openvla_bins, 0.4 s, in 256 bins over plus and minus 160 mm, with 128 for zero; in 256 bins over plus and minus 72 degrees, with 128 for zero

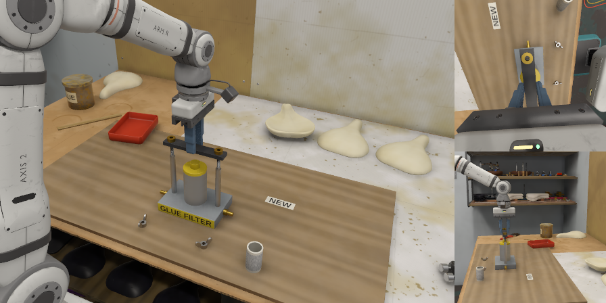R -74 -16 883, -3 84 53, -40 48 -78, 25. Base. Camera 657, 3 -84 -54

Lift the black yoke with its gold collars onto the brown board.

134 111 133 128 128 128 35 128 128 128
